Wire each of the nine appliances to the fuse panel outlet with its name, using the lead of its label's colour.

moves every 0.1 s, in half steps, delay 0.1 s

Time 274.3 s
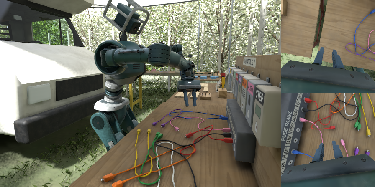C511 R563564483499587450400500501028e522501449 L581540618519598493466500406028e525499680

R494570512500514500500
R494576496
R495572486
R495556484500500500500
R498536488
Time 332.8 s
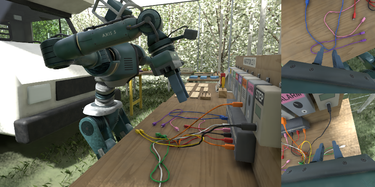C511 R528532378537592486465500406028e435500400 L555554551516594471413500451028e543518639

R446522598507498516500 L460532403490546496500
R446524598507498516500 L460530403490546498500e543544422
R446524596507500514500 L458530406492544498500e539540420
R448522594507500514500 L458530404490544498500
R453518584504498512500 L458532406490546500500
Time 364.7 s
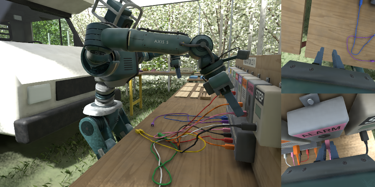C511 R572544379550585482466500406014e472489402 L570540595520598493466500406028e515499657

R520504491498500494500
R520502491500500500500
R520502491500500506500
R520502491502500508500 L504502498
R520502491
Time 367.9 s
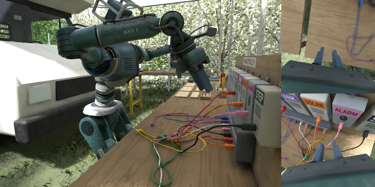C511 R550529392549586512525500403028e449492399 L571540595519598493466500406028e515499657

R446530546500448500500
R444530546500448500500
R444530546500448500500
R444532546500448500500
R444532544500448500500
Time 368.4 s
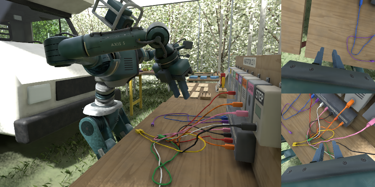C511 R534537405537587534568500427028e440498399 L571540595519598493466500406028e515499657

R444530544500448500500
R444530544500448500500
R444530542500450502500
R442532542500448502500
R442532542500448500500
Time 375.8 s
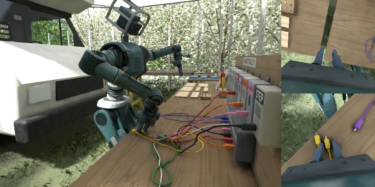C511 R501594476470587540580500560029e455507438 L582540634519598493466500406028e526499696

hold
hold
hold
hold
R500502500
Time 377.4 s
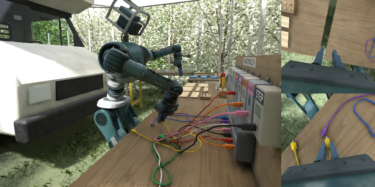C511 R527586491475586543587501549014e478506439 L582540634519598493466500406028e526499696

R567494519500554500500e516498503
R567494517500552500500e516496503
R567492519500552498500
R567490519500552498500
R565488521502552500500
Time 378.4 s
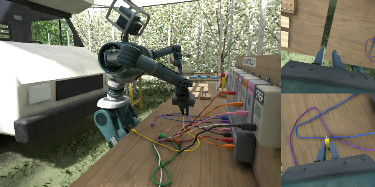C511 R563580503524586544588500453014e491502442 L582540634519598493466500406028e526499696

R555478530502554502500e549468524
R553476530500554502500
R551476530500554502500
R551476528502554500500
R551476528502554500500
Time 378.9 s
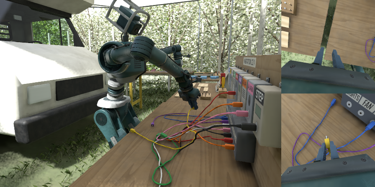C511 R578574511542587528555500417014e504494449 L582540634519598493466500406028e526498696

R551478526500554500500
R553482526500556500500e560496552
R555490524500554502500
R559498518500554502500
R556512510502554500500
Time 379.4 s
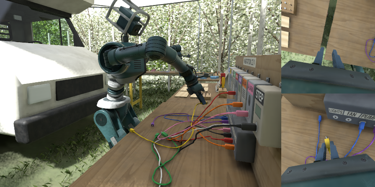C511 R593569518550587504508499400014e519493461 L582540634519598493466500406028e526499696

R554526504502552500500
R550538496500546500500
R544546488500536500500e534534549
R533544485500520498500e519530529
R524534487e511522518
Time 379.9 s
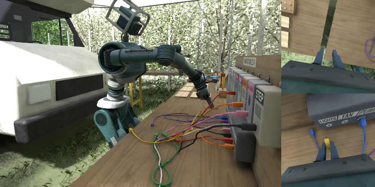C511 R606578518547587484467500406014e531500476 L582540634519598493466500406028e526499696

R512520494
R504504500500500500500
hold
hold
hold
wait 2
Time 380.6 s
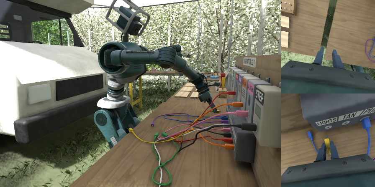C511 R608582516548586483466500406014e532503479 L582540634519598493466500406028e526499696

R506498492
R511496486500500498500
R513494481
R515494481500500498500
R517498483
R518502489498500498500
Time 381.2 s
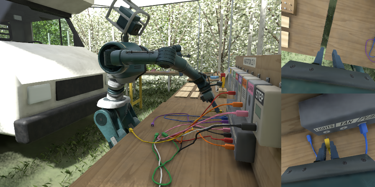C511 R611580513549586483466500406014e532503478 L582540634519598493466500406028e526499696

R518504493
R516504495
R516504493
R518502493
R516502493
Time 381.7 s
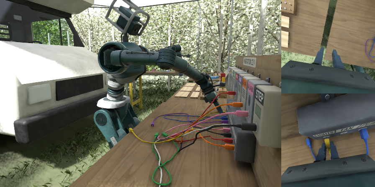C511 R615581511548586482466499406014e532505479 L581540634520598493466500406028e526499696

hold
hold
R518504493500500492500
R522504493498500488500
R524506493496500488500
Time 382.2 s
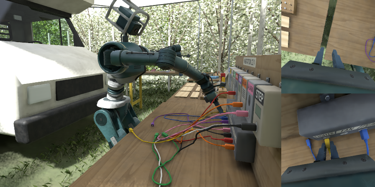C511 R616582511550584482466500406014e532506479 L581540634520598493466500406028e526499696

R522506493496500490500
R522504493500500494500
R522504493502500500500
R522502491502498506500
R522502491504498508500e509498514
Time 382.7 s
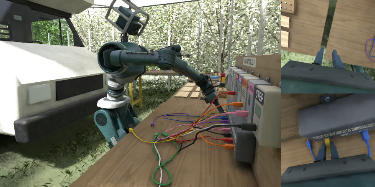C511 R616582511551584481465500406014e533506480 L581539634520598493466500406028e526499696

hold
R522504493500500498500
hold
hold
R508502498
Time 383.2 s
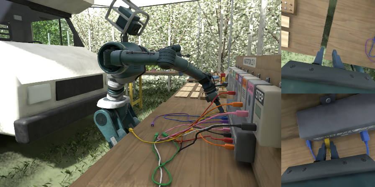C511 R616581510546587483466499406014e533505481 L581539634520598493466500406028e526499696

R498500502
R496500502
hold
hold
hold
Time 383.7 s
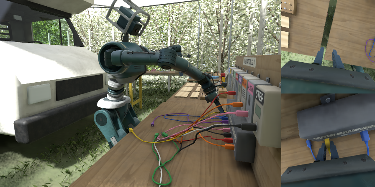C511 R616581510548586482466500406014e533505480 L582540634519598493466500406028e526499696

R498500502500500500514
hold
hold
R500500500
hold
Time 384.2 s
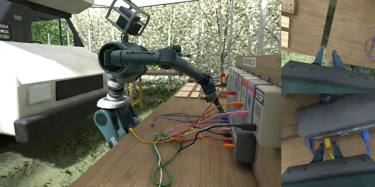C511 R616581511548586482466500406028e533505480 L582540634519598493466500406028e526499696

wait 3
R486482505
R468462511500496500500
R457444518500482500500
R451438522500468498500
R449436514500458498500e458450446
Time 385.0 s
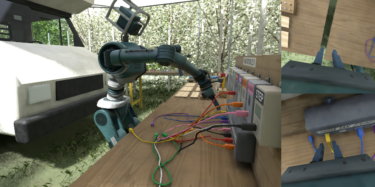C511 R610574513549586485471500404028e530499475 L582540634519598493466500406028e526499696

R446442502500450500500e448454440
R443454482500448500500e435468432
R441464466500448498500e423484427
R440472454500448498500e415492429
R442476450502448498500e413498437
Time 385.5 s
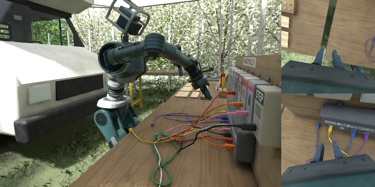C511 R595560511551585508516500401028e514490458 L582540634519598493466500406028e526498696

R442482446500448500500e414506445
R444482446500448500500e418512455
R444482446500448498500
R442482446500448498500
R440484446500448498500
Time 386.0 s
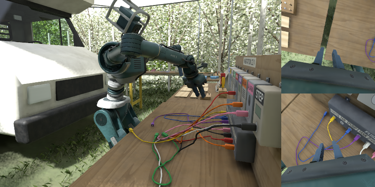C511 R579554497542585532560500420028e491492443 L582540634519598493466500406028e526499696

R440482444500446498500
R440482444500446500500
R438482446500448500500e460506492
R438482446500448498500e470498495
R438482444502446498500
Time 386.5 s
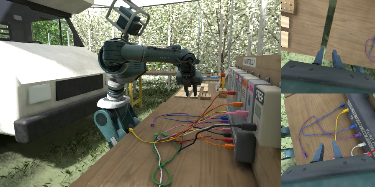C511 R562549482523584549590500457028e476497438 L582540634519598493466500406028e526499696

R438484440502446500500
R438484440500448500500
R438486440498448500500
R438490440500448500500
R438506440500448500500
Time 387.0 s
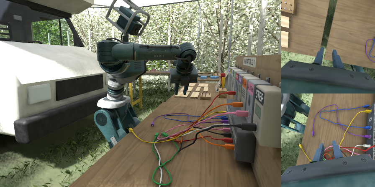C511 R545545466497583555600500505028e471497438 L581540634519598493466500406028e526499696

R442524444500448500500
R452546454500448502500e514504501
R465566465500448502500
R479576479500448500500
R488582488500448500500
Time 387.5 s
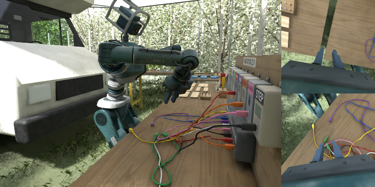C511 R531553452471582549586500551028e473499438 L581540634519598493466500406028e526498696

R494580494500450500500
R496574496498454500500
R498556496498466500500e530508507
R498538496500478500500e522504505 Le502504500
R500516498500488500500
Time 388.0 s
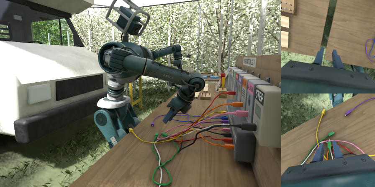C511 R529573450452582532556500583028e484505440 L581540634519598493466500406028e526499696

R500506500
hold
hold
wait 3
R500532502500502500508
R500562504
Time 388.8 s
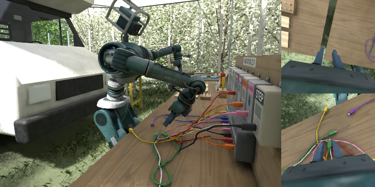C511 R529575450451582530552500585028e485505440 L582540634519598493466500406028e526499696

R500562504500500500500
R502544502
R500522500
hold
hold
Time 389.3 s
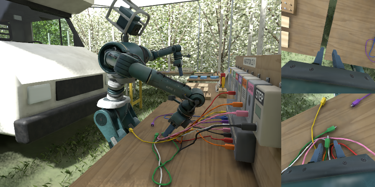C511 R529588450451582530553500585036e488511441 L582540634519598493466500406028e526499696

R500500500
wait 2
R494508504500502500500
R488514508500504500464
R492510506500504500500
hold
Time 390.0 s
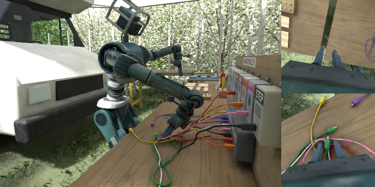C511 R528589451451582531554500584035e487511441 L582540634519598493466500406028e526499696

R500500500
hold
hold
hold
hold
R498478506
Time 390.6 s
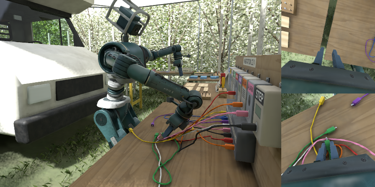C511 R527590451452582531554500584014e486511441 L582540634519598493466500406028e526499696

R497456518
R492446546e482472493
R491450574500502500500
R505462584500514500500
R521476575502528500500
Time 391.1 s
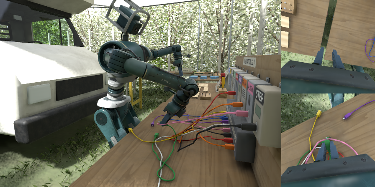C511 R526579463453583531556500583014e482506440 L581540634519598493466500406028e526498696

R533484565502542500500
R534492555500550500500
R534494551500552500500
R534494549500552498500e488496496
R536494551500552498500e488492496
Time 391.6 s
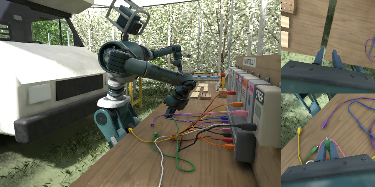C511 R536575480473583548587500549014e480506439 L582540634519598493466500406028e526498696

R538496551500554500500
R540498550500554500500
R540500552500554500500
R540500554502554502500
R540500556502552502500
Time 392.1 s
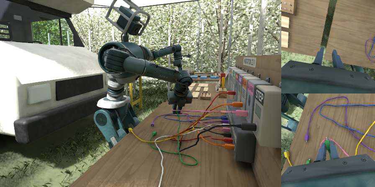C511 R547573488497585552600500506014e479505439 L582540633519598493466500406028e526499696

R542504556502552502500e512494502
R542506558502554500500e522492505
R544506558502556502500
R544506558502556502500
R546508560504554502500
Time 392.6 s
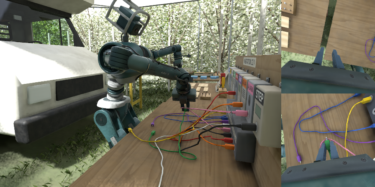C511 R561572494522586546591499459014e482503439 L582540633519598494466501406028e526499696

R548508560504554502500
R548508560504556502500
R482498505500482500500
R486498507500484500500
hold
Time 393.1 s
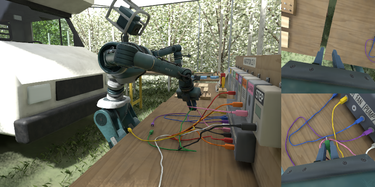C511 R568571492532587536578497438014e487500441 L582540633519598493466500406028e526499696

hold
hold
R497506524
hold
R499506520
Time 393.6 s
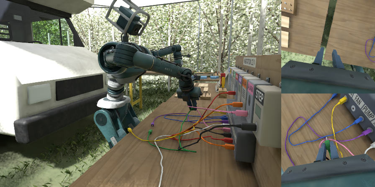C511 R569571492533588535576497436014e487500441 L581540633519598493466500406028e526499696

R499504520
R499504518
hold
R499504516
R499504514
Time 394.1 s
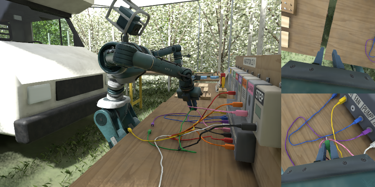C511 R570571492533587535576497436014e487500441 L581540633519598493466500406028e526499696

R499504514
R499504514
R494504508498500504500
R490504500492502508500
R485504487485502515500
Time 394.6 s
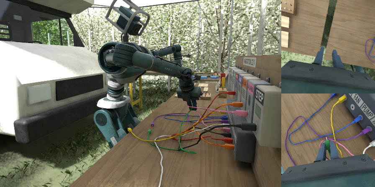C511 R569570491532588534576498435014e486500441 L581540634519598493466500406028e526499696

R481500469479504521500
R478494459475504525500
R476488459473504527500
R477482467475504525500
R479478475479504521500
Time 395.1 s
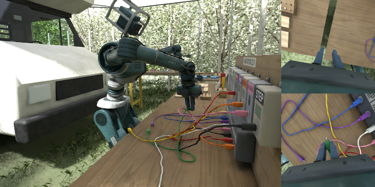C511 R563569483513598514574500433014e490495442 L581540634519598493466500406028e526499696

R485480483485504517500
R490486490488502512500
R496492494
R498498498e504490504
Re502494502
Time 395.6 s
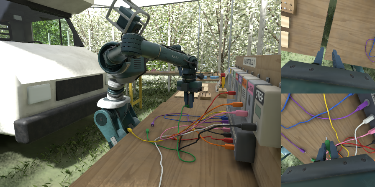C511 R560565479503600503572500431014e494491444 L582540634519598493466500406028e526499696

hold
hold
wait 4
R500500498
hold
hold
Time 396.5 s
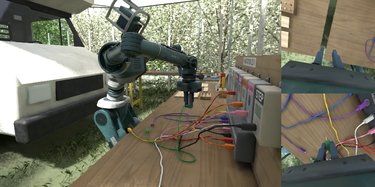C511 R560565479503600503572500431014e494491444 L581540634519598493466500406028e526499696

hold
R506502510502506500500
R513504522504514498500
R521506533506522494500
R528506541508530492500
R532508545508532490500
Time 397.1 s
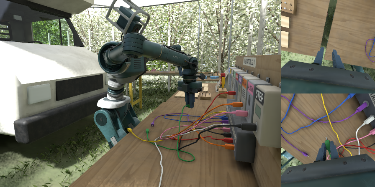C511 R563566483505600505565500424014e496491445 L582540634519598493466500406028e526499696

R534508545508532490500
R534510543506532490500e531500517
R536510541506532490500e529496517
R538510539506532488500
R539510536504534488500
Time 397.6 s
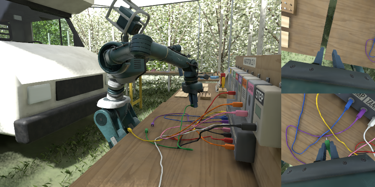C511 R572568495517598508540500408014e504492449 L581540634519598493466500406028e526499696

R543512534504534488500
R545512528504532488500
R547514524502532488500
R549516518502532488500
R551520512502532488500e535506531
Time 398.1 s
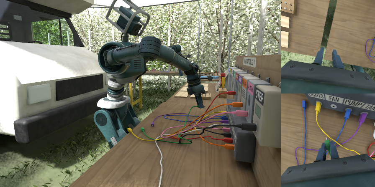C511 R584572504530595503510500400014e513494456 L582540634519598493466500406028e526499696

R548522506500534488500e535508533
R548522502498534488500
R548526498498532488500
R544526494498530488500
R538524493498526490500
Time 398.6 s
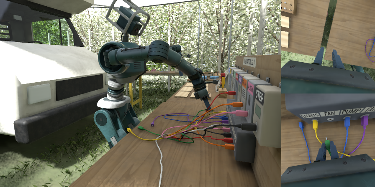C511 R597578505540591492479500402014e523498465 L582540634519598493466500406028e526499696

R528518493498516494500
R520514495
R512508498
hold
hold
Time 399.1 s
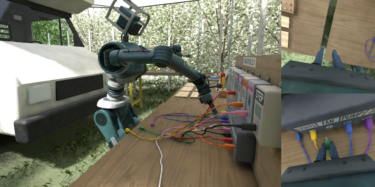C511 R604582504543589485467500406014e527502470 L582540634519598493466500406028e526499696

hold
hold
hold
hold
hold
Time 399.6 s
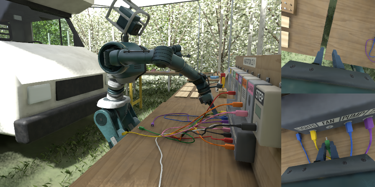C511 R604582504543589485467500406014e527502470 L582540634519598493466500406028e526499696

hold
hold
hold
hold
hold
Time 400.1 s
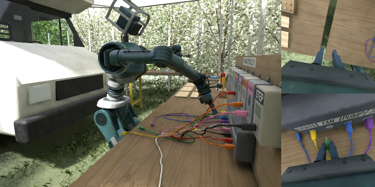C511 R604582504543589485467500406014e527502470 L582540634519598493466500406028e526499696

R506498492500502500500
R509494482
R513494477
R513494477
R515498481
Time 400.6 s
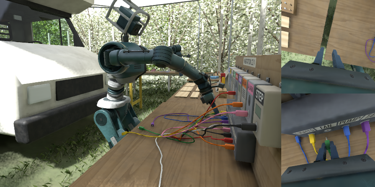C511 R606581501543589485466500406014e526502469 L582540634519598493466500406028e526499696

R517500485500502500500
R518502489e508500510
R516504493
R516504495
R516504493
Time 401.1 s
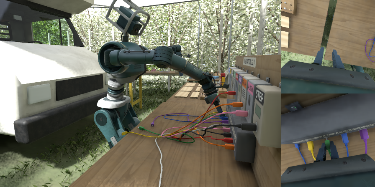C511 R610582497542590485465500406014e527503471 L581540634519598493466500406028e526499696

R514500493
hold
hold
R516502491498500492500
R522504491496500488500
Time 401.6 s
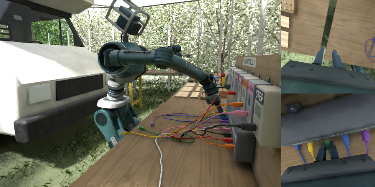C511 R611582497541590485465500406014e528504471 L581540634520598493466500406028e526499696

R524506489496500488500
R526506489496500488500
R526506489498500494500
R524504489500500500500
R524504487502500504500
